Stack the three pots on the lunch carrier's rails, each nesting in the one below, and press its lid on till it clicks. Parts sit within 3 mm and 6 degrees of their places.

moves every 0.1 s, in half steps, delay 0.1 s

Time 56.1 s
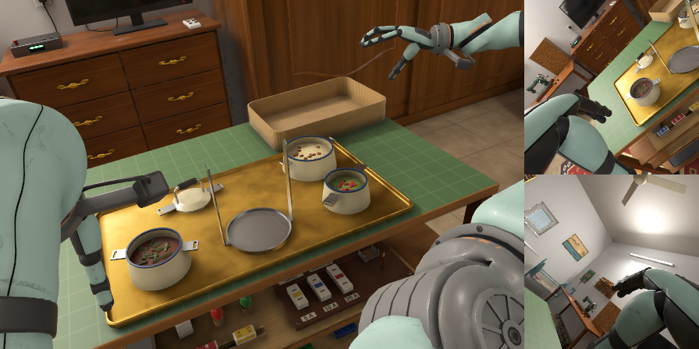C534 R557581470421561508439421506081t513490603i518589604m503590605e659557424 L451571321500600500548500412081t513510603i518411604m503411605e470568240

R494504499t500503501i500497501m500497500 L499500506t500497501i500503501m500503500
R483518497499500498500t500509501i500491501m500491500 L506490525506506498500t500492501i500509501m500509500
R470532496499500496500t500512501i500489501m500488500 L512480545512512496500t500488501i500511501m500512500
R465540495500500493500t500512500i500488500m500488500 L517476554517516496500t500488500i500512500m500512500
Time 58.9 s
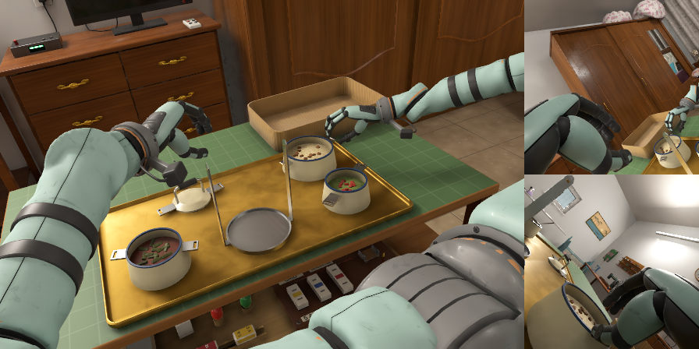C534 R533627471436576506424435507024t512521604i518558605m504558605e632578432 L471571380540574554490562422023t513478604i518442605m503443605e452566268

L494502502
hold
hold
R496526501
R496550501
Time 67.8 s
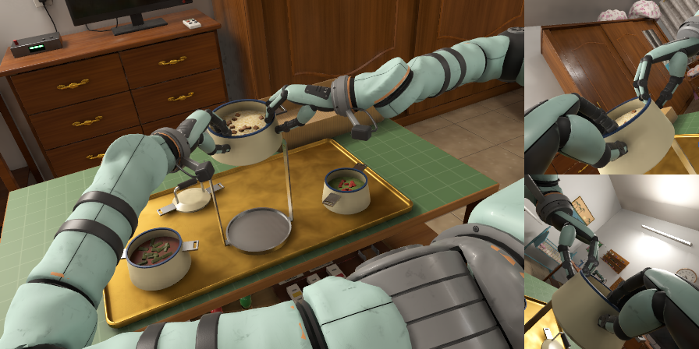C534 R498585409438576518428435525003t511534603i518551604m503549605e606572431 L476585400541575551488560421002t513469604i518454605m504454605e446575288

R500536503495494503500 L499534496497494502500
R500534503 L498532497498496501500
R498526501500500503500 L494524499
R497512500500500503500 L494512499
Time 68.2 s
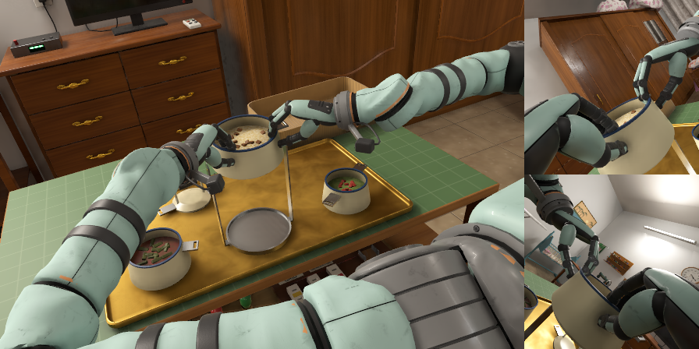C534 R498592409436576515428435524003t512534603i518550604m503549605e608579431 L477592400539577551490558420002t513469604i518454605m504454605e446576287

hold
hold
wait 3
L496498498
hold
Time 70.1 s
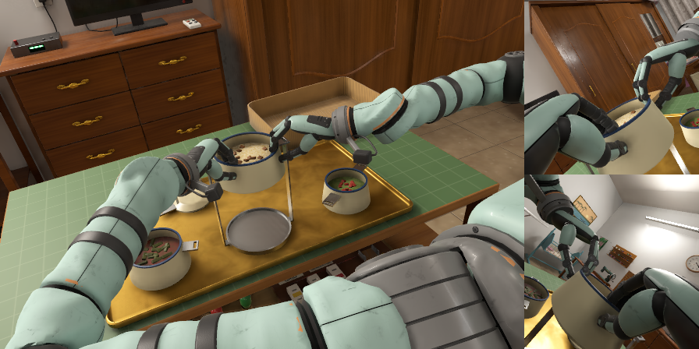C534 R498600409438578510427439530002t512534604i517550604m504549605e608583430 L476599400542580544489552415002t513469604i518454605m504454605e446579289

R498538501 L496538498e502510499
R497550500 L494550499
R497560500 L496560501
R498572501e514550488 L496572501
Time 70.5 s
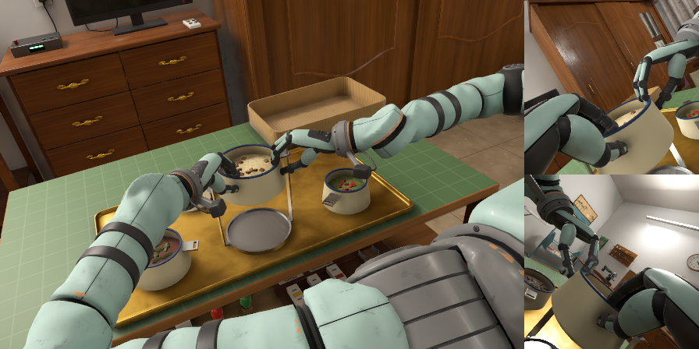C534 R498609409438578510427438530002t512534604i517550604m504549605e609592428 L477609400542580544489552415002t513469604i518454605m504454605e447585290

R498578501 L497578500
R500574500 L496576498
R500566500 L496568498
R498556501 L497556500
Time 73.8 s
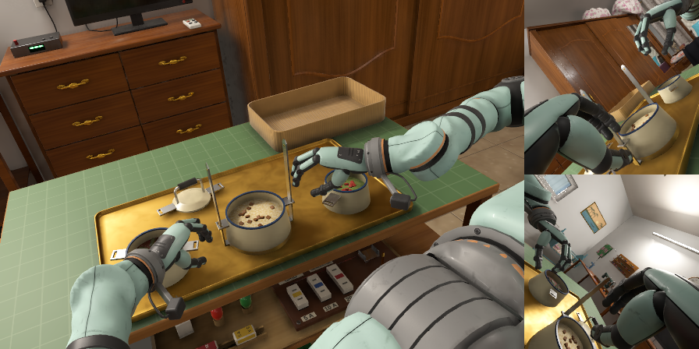C534 R511601394440577524424437514024t512520604i518557605m504558605e610586430 L456622375534578552475561424024t513479605i518443605m503442605e459605270

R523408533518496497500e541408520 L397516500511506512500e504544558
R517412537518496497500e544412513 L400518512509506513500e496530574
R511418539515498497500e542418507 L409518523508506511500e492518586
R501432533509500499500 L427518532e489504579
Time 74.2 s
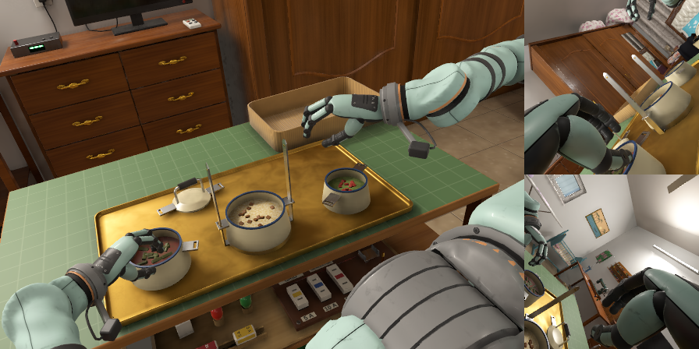C534 R516581402442574532422437503024t512520604i518557605m504558605e618567433 L435624376531577556466564431024t513479605i518443605m503442605e458612287

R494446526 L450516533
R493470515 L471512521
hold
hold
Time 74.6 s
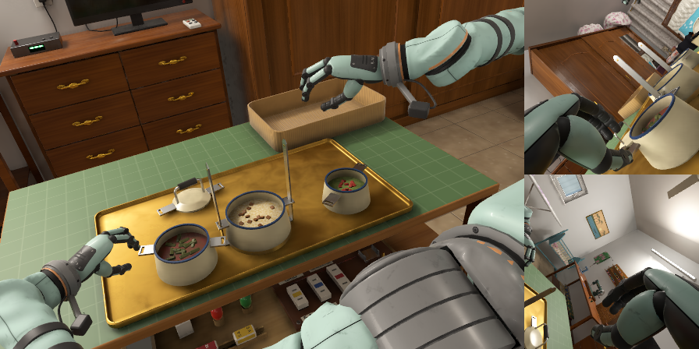C534 R516571406442574534422438502024t512520604i518557605m504558605e619561433 L426627381530576557465565432024t513479605i518443605m503442605e456611296

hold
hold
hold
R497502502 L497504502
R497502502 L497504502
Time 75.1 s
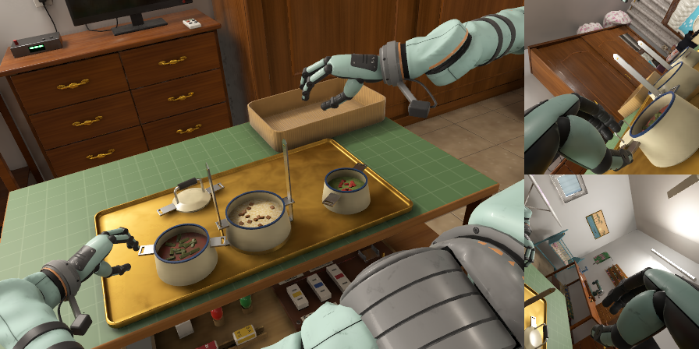C534 R516571406442574534422437502024t512520604i518557605m504558605e619562433 L426627381530577557465564432024t513479605i518443605m503442605e456611296

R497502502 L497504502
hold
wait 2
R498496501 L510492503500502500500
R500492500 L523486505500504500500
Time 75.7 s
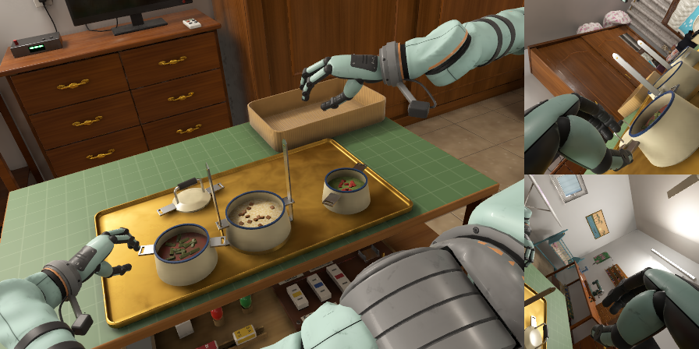C534 R516572407442574534422437502024t512520604i518557605m504558605e620561433 L427627382530577557465564432024t513479605i518443605m503442605e457612296

R496494498 L533490509500508500500
R492500499 L540500511500514500500
R492506503 L536510509502514499500
R496508505 L526516506502510499500
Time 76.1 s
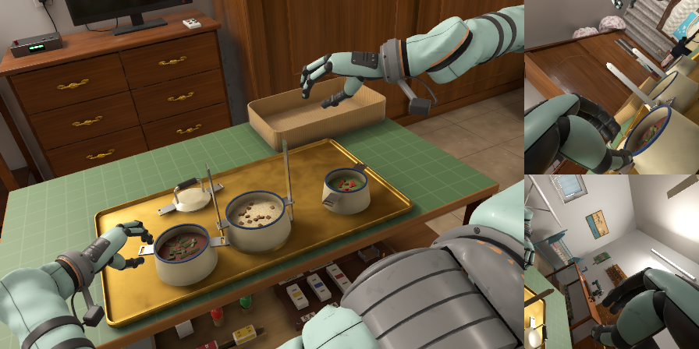C534 R516571406442574534422437502024t512520604i518557605m504558605e619561433 L435625383533577555459564435024t513479605i518443605m503442605e458613295

L512512504
L501506502
hold
R496502501
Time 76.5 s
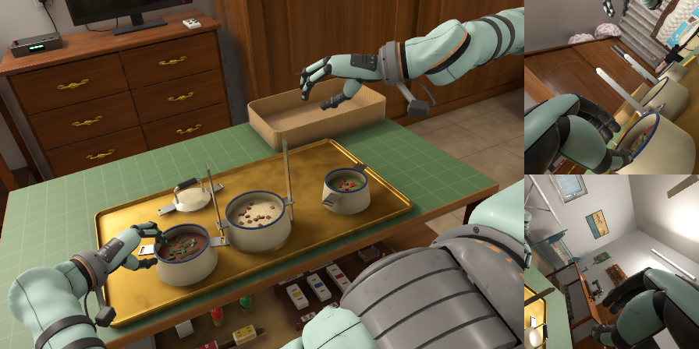C534 R516571407442574534422437502024t512520604i518557605m504558605e619562433 L438627384535576554458564436024t513479605i518443605m503442605e458614295

L497506502
L497526502
L496548501
L496550501
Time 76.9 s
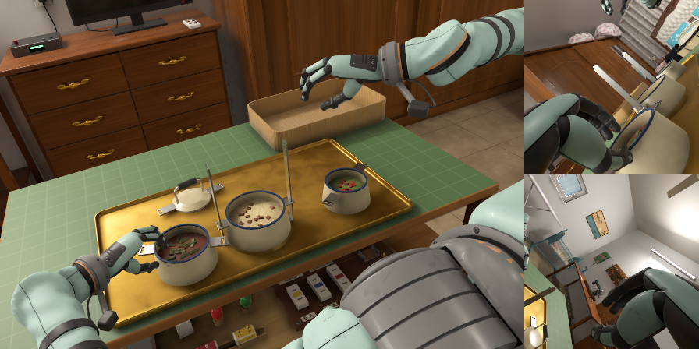C534 R516572407442574534422437502024t512520604i518557605m504558605e619562433 L438632384535576554458565436024t513479605i518443605m503442605e460616296

L496540501
L496522501
hold
L498502501
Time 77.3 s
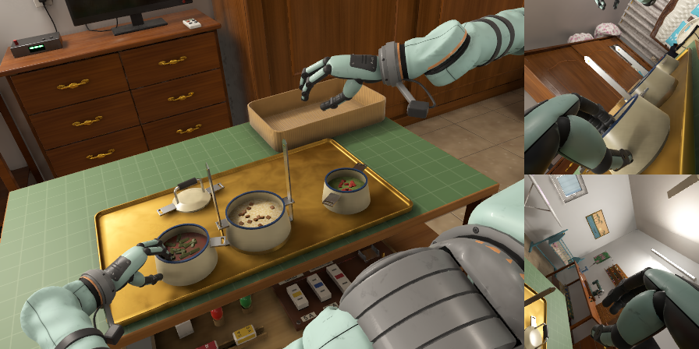C534 R516572407442574534422437502024t512520604i518557605m504558605e619562433 L438637384535576554458565436024t513479605i518443605m503442605e461618297

Lt500496499i500501500m500502500
Lt500493499i500503500m500504500
Lt500494500
Li500503500m500504500
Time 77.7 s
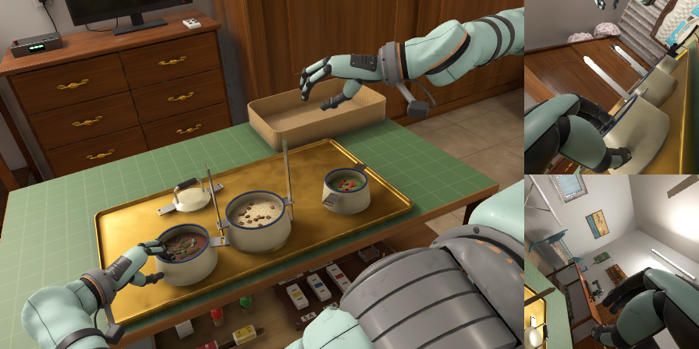C534 R516572407442574534422437502024t512520604i518557605m504558605e619562433 L438637384535576554458565436017t513474604i518445605m503445605e461618297

L496502501t500497500i500503500m500504500
Lt500496500i500503500m500504500
Lt500495500i500503500m500505500
Lt500499500i500504500m500505500
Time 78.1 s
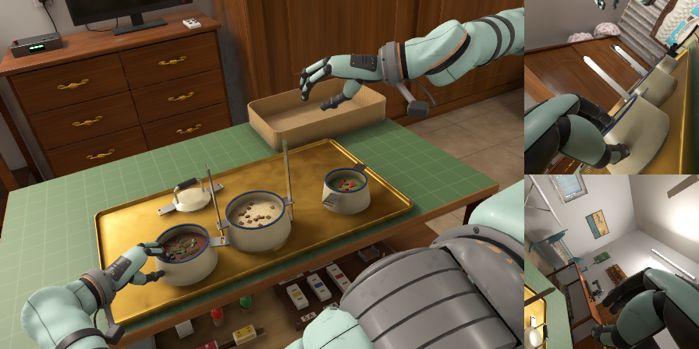C534 R516572407442574534422437502024t512520604i518557605m504558605e619562433 L438637384535576554458564436010t513471605i518448605m503450605e461618297

Lt500501499i500499500m500505500
Lt500495499i500501500m500500499
Lt501488496i499505498m500501498
Lt501483495i499509497m501502498
L496500501t501488496i499507498
L492488496t501490497m500504499
L488474486m500504498
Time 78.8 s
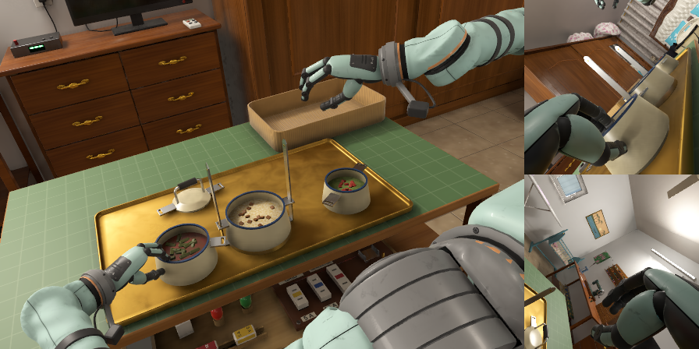C534 R516572407442574534422437502024t512520604i518557605m504558605e619562433 L438637383535577554458564436005t513467604i517449605m504451605e460617297

L485460476t502490497i500506498m500505498
L485448469t502488495i500508497
L490444458t503487495i500509497m500505497e498490462
L497442448m500505497e503492452
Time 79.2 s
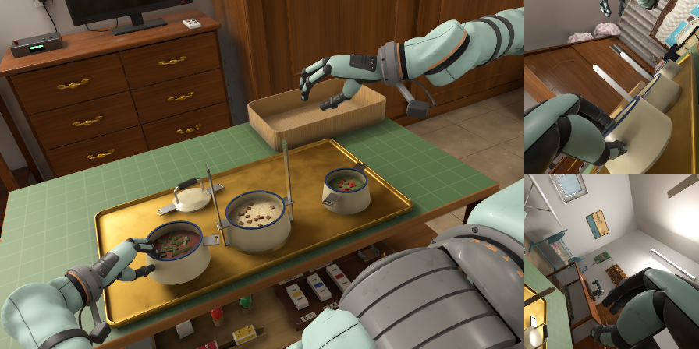C534 R515572407442574534422437502024t512520604i518557605m504558605e619562433 L436628377535577554458564436004t512467604i517450605m504451605e459614290

L512440438499496498500t503487495
L533440432499492498500
L556442441502490499500
L573446454502490499500
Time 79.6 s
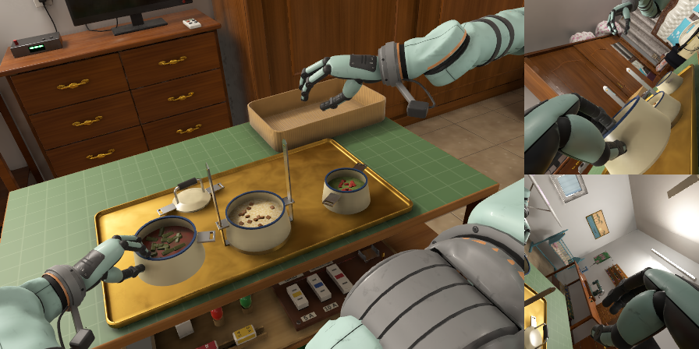C534 R515572407442574534422437502024t512520604i518557605m504558605e619562433 L441615364531578554460563433004t512467604i518451604m503451605e462612271

L582448474500488497500
L589448494500488497500
L590446512500488497500
L584446529502488496500
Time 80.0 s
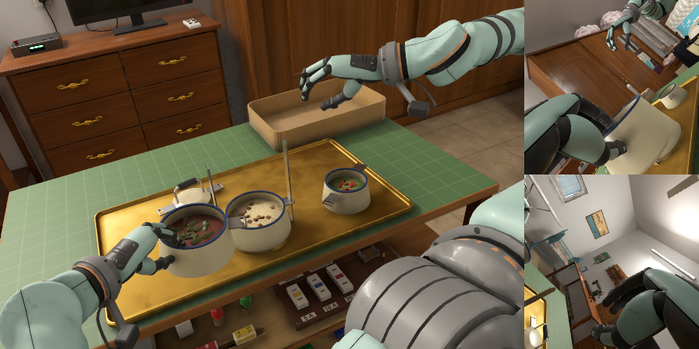C534 R516572407442574534422437502024t512520604i518557605m504558605e619562433 L460603359525579556467562429004t512467604i518451604m503451605e467610259

L577446543503488498500
L569446556502488499500
L559446569502488499500
L548448579502488499500e440426560
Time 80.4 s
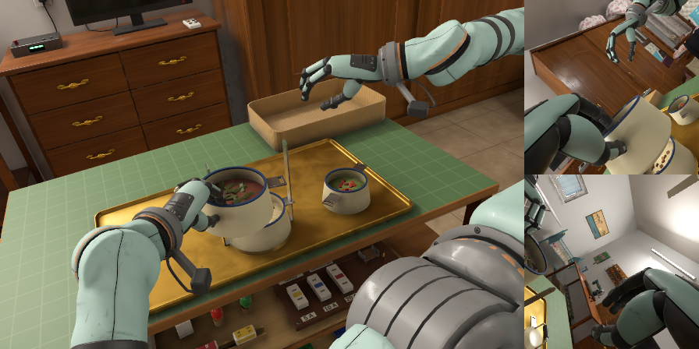C534 R516572407442574534422437502024t512520604i518557605m504558605e619562433 L476592370520579557474561425004t512467604i518451604m503451605e459599264

L533452582503486498500
L518458581504488499500
L502468572503492500500
L487478565
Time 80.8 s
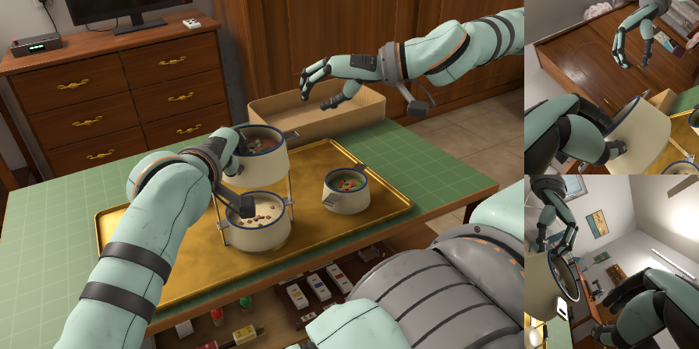C534 R516572407442574534422437502024t512520604i518557605m504558605e619562433 L483583388515580559480561423003t512467604i518451604m503451605e449586280

L479488557
L476496546504498499500
L479502532
L484508519
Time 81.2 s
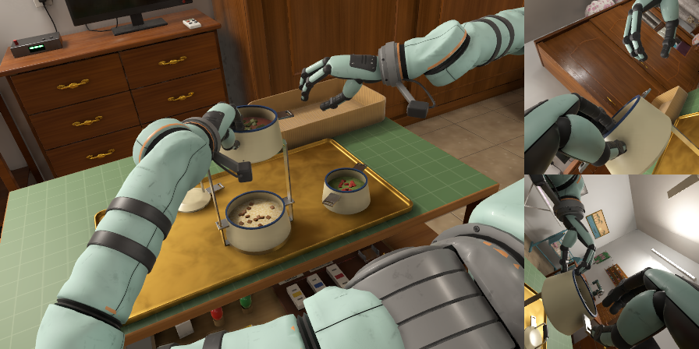C534 R515572407442574534422437502024t512520604i518557605m504558605e619562433 L480581399514579559481561423003t512467604i518451604m503451605e448587290

L489506508
L492502503
hold
hold
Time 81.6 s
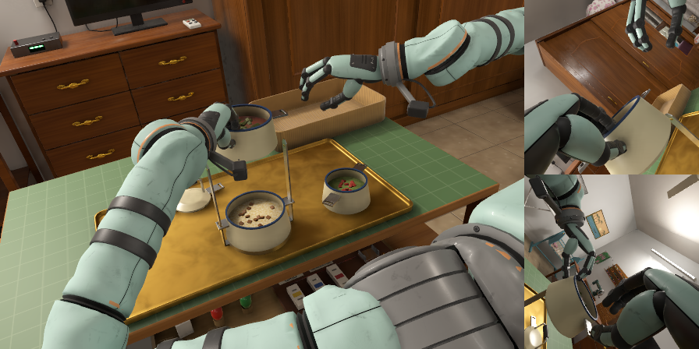C534 R516572407442574534422437502024t512520604i518557605m504558605e619562433 L479583401514579560481561423003t512467604i518451604m503451605e448588291

hold
hold
hold
L496496498502500499500t504488495m500506497
hold
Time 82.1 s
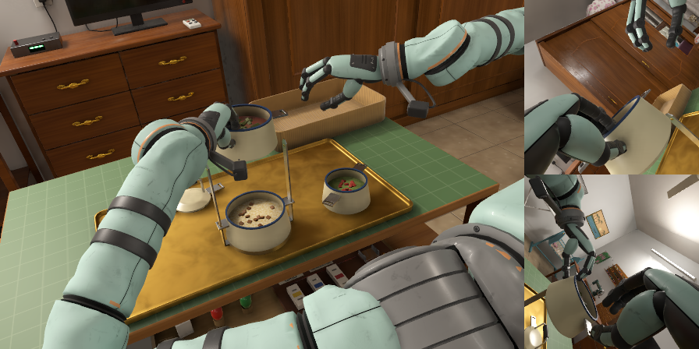C534 R516572407442574534422437502024t512520604i518557605m504558605e619562433 L479582401514579560482561423003t512467604i518451604m503451605e448588291

hold
hold
R476500505 L496498501
R454500511 Lt503489496i500506497m500505497
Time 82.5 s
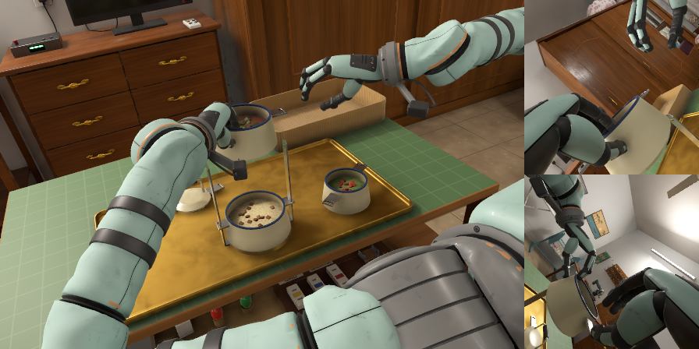C534 R515572407442574534422437502024t512520604i518557605m504558605e618562432 L479582401514579560482561423003t513467604i518451604m503452605e448588291

R439502511500500503500
R433504513498502504500
R436512513498502504500 Li500505499
R445524512 Lt503490497
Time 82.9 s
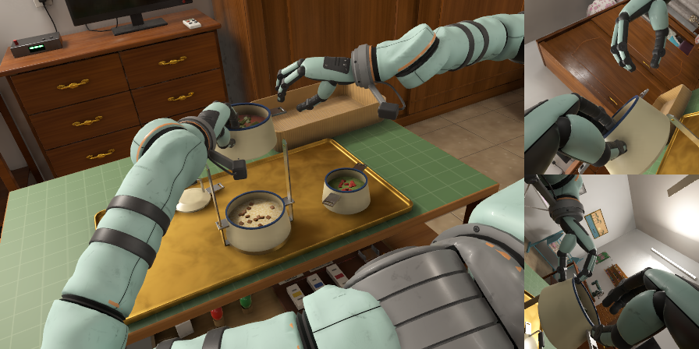C534 R502572410441573534423436503024t512520604i518557605m504558605e607565431 L479582401514579560482561423003t513467604i518451604m503452605e448588291

R464538508500500503500
R481548504e500536500
R492542503
R496530501
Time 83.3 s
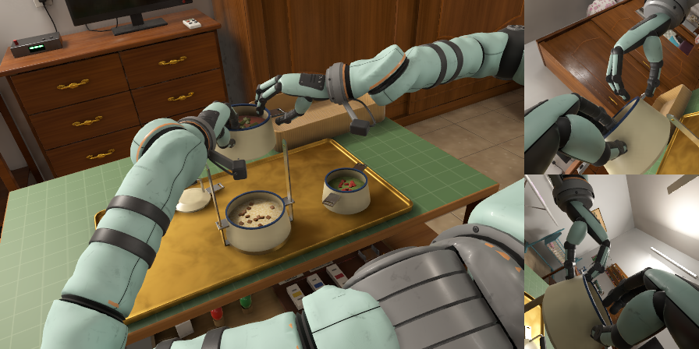C534 R496581411440573534424435504024t512520604i518557605m504558605e604572430 L479582401514579560482561423004t513467604i518450605m503452605e448588291

R497516500
hold
hold
Rt500503500i500497500m500498500
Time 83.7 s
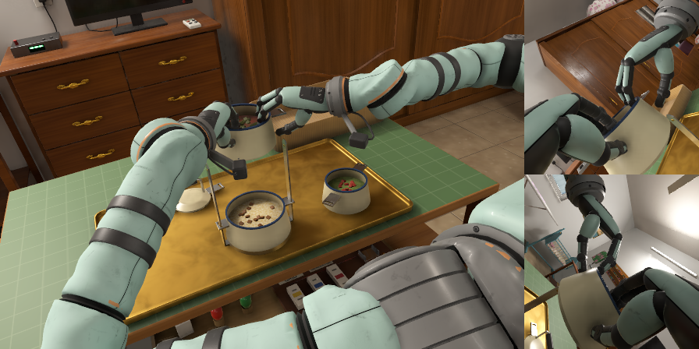C534 R496584411440572534424435504024t512521604i518557605m504558605e604574430 L479582401514579560482561423004t513467604i518450605m503452605e448588291

Rt500505500i500495500m500495500
Ri500495500
Rt500504500i500495500m500495500
Rt500504500m500495500
Rt500504500i499500500m500495500
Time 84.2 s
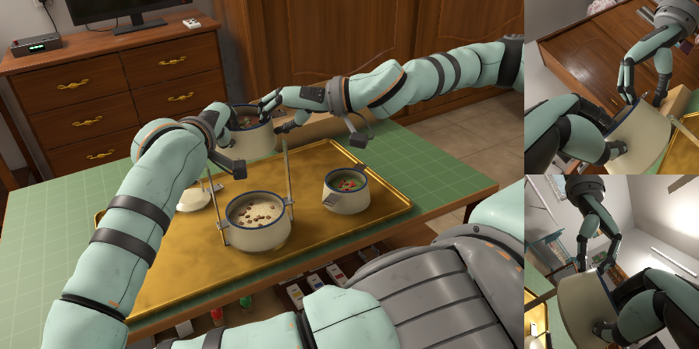C534 R496584411440572534424435504014t513526604i518552606m504552605e604574430 L479582401514579560482561423004t513468604i518451605m503452605e448588291

Rt500504500i500501500m500495500
Rt500501500m500495500
Rt500499500m500495500
Rm500495500
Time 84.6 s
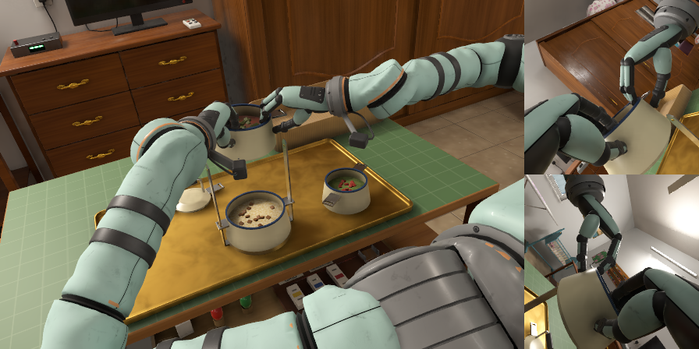C534 R496584411440572534424435504009t512528605i518553606m504546606e604574430 L479582401514579560482561423004t512468604i518451605m503452605e448588291

Rt501505499i500496499m500500499
Rt501511497i499493498m500499498
Rt502515495i499490497m500498497
Rm500496497
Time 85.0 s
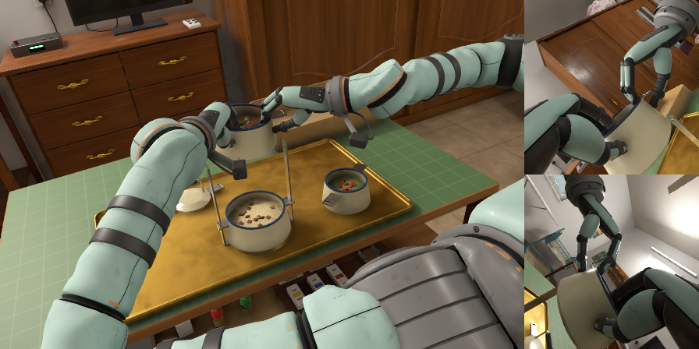C534 R496584411440573534424435504004t513531604i517550605m504546605e604574430 L479582401514579560482561423004t512468604i518451605m503452604e448588291

R497502500t501507498i500495499m500496498 L496502501
R498508501501500494500i500496499 L497512500503498493500e505522504
R497518502500498490500 L497524500502498489500
R497528502500498490500 L497534500502498489500
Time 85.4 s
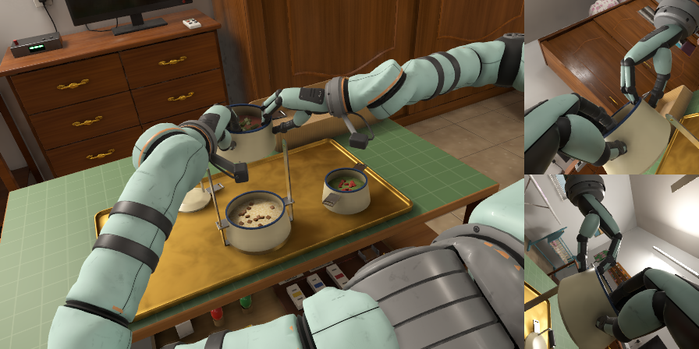C534 R496586411443575533421438503004t513531604i517549605m504546605e604573430 L479585401517578560485563424004t512468604i518451604m503452604e449591291

R498534501501498492500 L496538501501498492500
R498530501 L497534500501498494500
R498524501 L497524500t505490497i499505498
R497514500 L496514501
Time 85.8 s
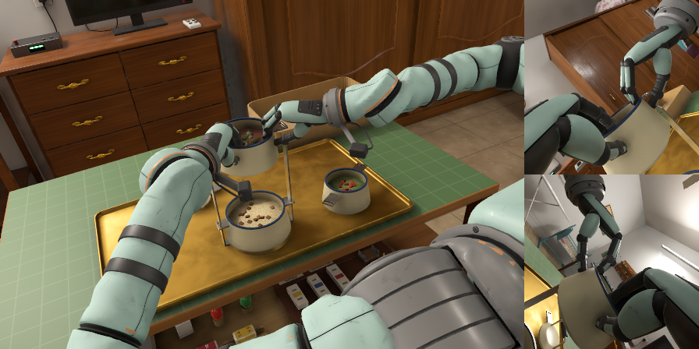C534 R496592411445577534419441502003t513532604i517549605m504546605e604576430 L479592401519577561488563424004t512468604i518451604m503452604e450597289

L496504501
hold
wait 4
R499498498
hold
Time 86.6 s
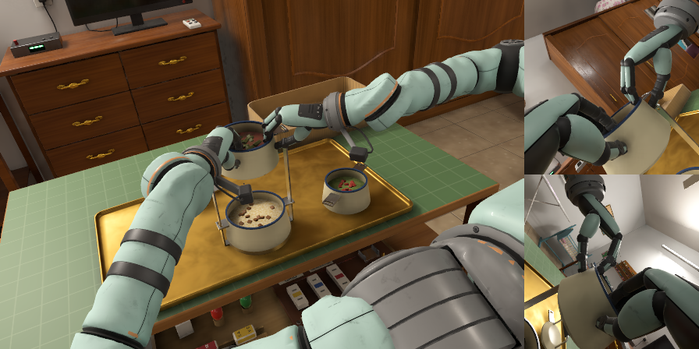C534 R496593411445577533419441502004t513531604i517549605m504546605e604576430 L479592401519577561488563424004t512468604i518452604m503452604e450597289

Rt500506498
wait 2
R497506502495500496500 L496508501495500496500
R497514502491500494500 L494514502491502491500
R496518501492500496500 L494516502493502493500
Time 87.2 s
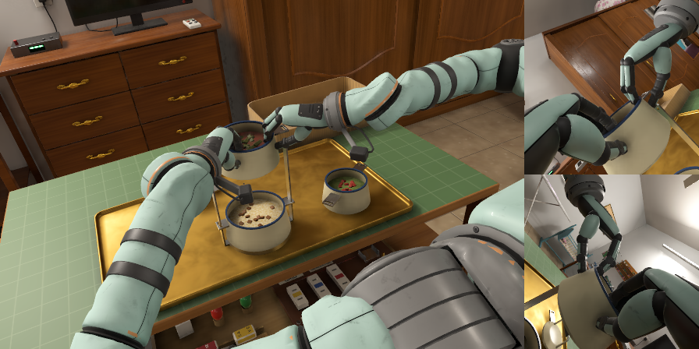C534 R496594411447579532418443504004t512531604i517549605m504546605e603576430 L479594401520578559489561422003t513468604i518452604m503452604e450596289

R497518500495500496500e508502501 L496518501
R498518501e510504503 L496518501499500498500
R497516500e510510503 L494516499
R497516500e510514500 L496516501
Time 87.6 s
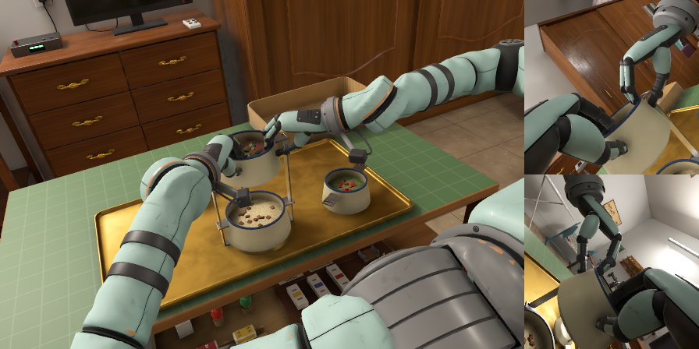C534 R496598411449581529417445506004t512531604i517549605m504546605e603577430 L479598401523580556490559420003t513468604i518452604m503452604e450598289

R498518501e510514500 L496518501
R497526500e510518500 L496524498
R497534500 L497534500
R498542501 L496542501
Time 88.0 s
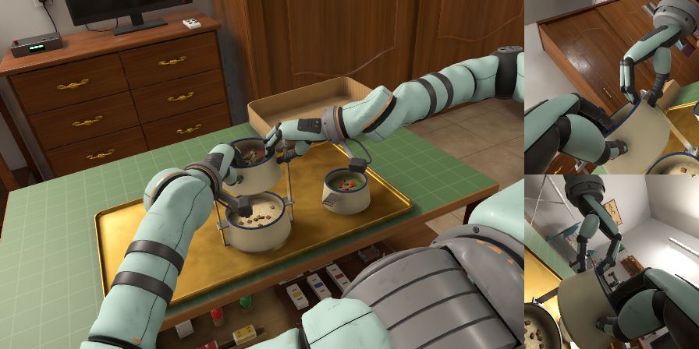C534 R496603411449581529417445506003t512531604i517549605m504546605e604581429 L479602401523580556490559420003t513468604i518452604m503452604e452601288

R498552501 L496550501
R497552500 L496552501
R497552500 L496552501
R497546500t500506498e513532494 L496546498
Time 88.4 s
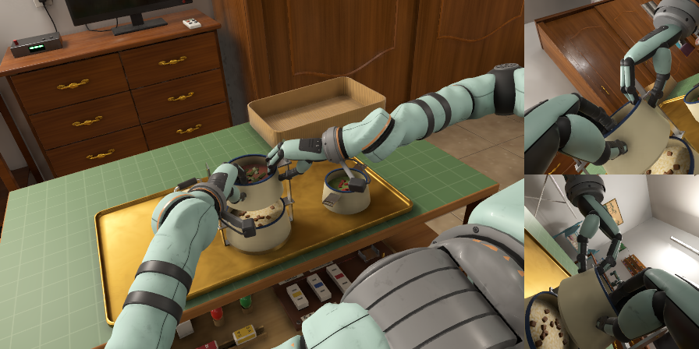C534 R496614411449581529417445506004t512531604i517549605m504546605e604590428 L479614401523580556490559420003t513468604i518452604m503452604e455606287

R498538501t500507498m500496498e511524495 L496538498
R498528501t500506498e510518497 L496528501
R497520500e510514497 L496520501
R497510500e509508499
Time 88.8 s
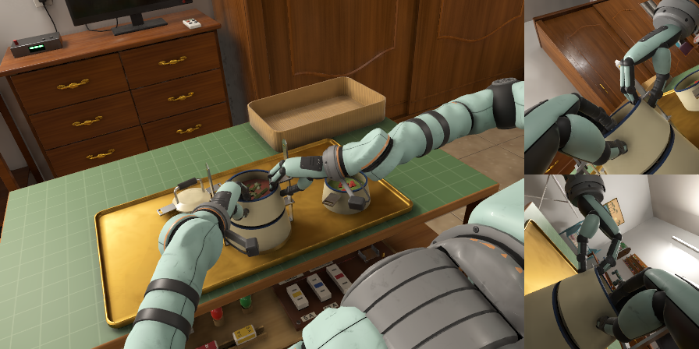C534 R496621411449581529417445506003t512531604i517549605m503546605e605594426 L479621401523580556490559420003t513468604i518452604m503452604e456609286

Re508504501
L496502501
hold
Rt500504499i500497499m500497499 L496504501t503492497i500503498m501504498
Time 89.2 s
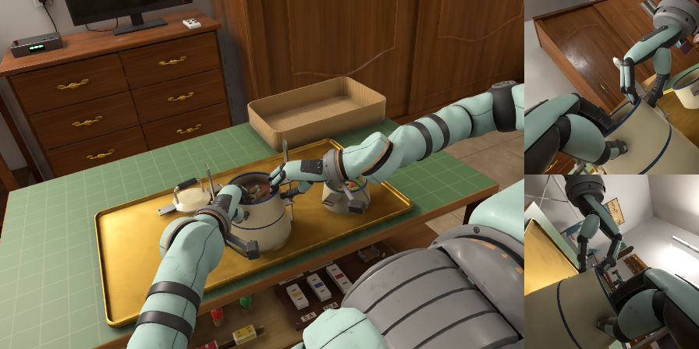C534 R496622411449581529417445506003t512532604i517549605m503546605e605594426 L479622401523580556489559420003t513467604i518452604m503452604e456609286

Rt500502500i500499500m500499500 Lt501497499i500501499m500501499
Rt500499500i500501500m500501500 Lt500501500i500499500m500499500
Rt500499500i500501500m500501500 Lt500502500
Rt500498500i500502500m500502500 Lt500503500i500499500m500498500
Rt500497500i500502500m500503500 Lt501503500i500498500m500498500
Rt500493500i500506500m500507500 Lt501508500i500494500m500494500
Rt501491500i500507500m500509500 Lt500511500i500491501m500493500
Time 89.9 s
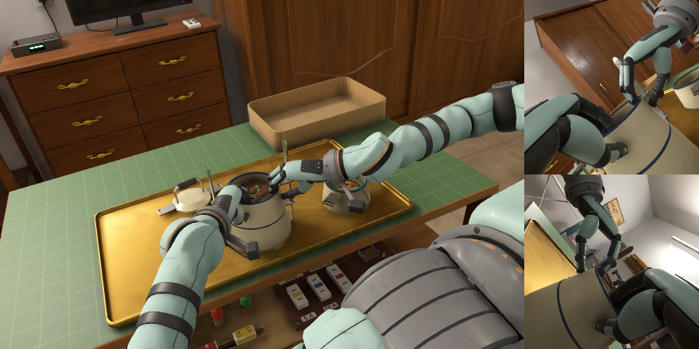C534 R496622411448581529417445506009t511529604i517552605m503549605e605594426 L479622401523579556490560420009t513470604i518449604m503449605e457610286

Rt501494501i500505500m500508500 Li500493501
Ri500502500 Lt500504501i500498501
R498496501 L496496501
R497474502 L496474501
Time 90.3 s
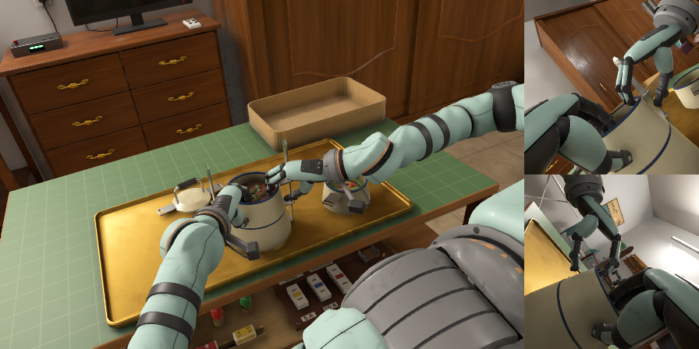C534 R496622411448581529417445506024t512522605i517558605m503557605e605594426 L479622401523579556490560420025t513480604i518442605m503443605e456609286

R497450500 L497450500m501500501
R508438487e509458513 L511438495e491486509
R523436477t500499500e518458514 L527436490
R538432473e526458516 L543432492
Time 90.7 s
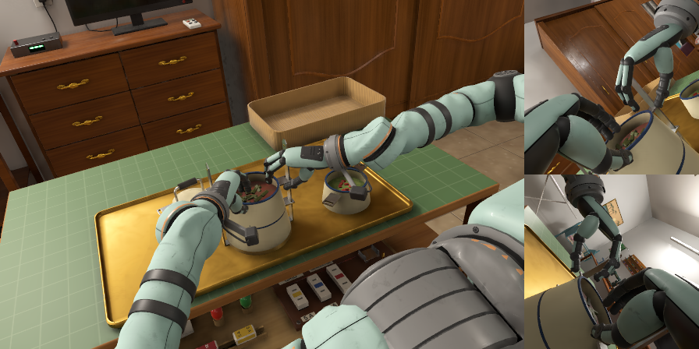C534 R498611409448581529417445506024t512522605i517558605m503558605e606586429 L482611400523579556490560420024t513479605i518443605m504442605e454606287

R550428477e540454518 L554428496498500501500
R563440492496494501500e570454519 L565434505498496501500
R577454512492488503500e605454516 L575444513500494503500
R585478530492484503500 L584464522498494504500
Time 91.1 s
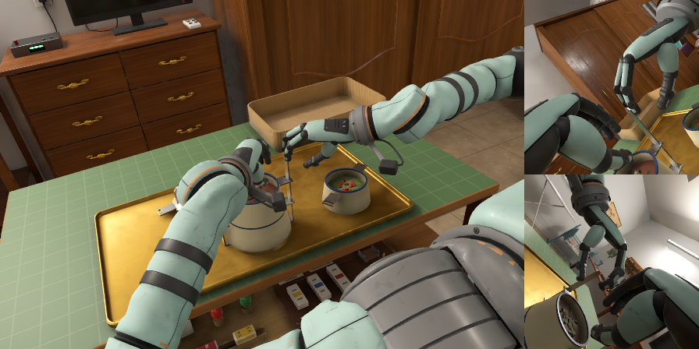C534 R511597406447580526417444504024t512521605i517558605m503558605e619576432 L495596400520580556491559420024t513479605i518443605m504442606e453605298

R584498546492482503500 L588484528498492504500
R576518556490480503500 L585508533498492504500
R570532561490482503500 L580528537498492504500
R562544564491482504500 L572548540499492506500
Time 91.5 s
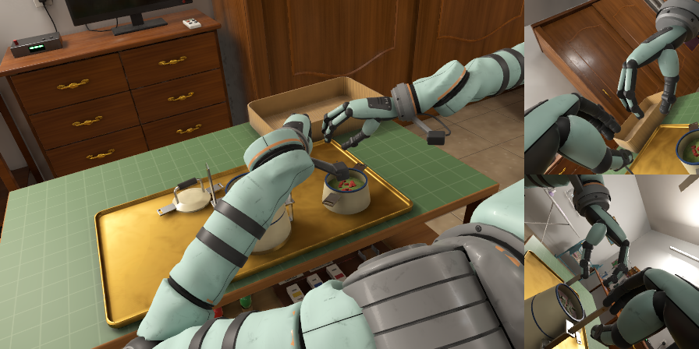C534 R529597415442580513419442497025t512521605i517558605m503558605e645572430 L514594406514582556494557418024t513479605i518443605m504442606e461612320

R555552567491482504500 L562560542497492507500
R547560567491482504500 L552570542496492505500
R541566564491482504500 L543576543498492504500
R530574557491484501500 L531582540498492504500
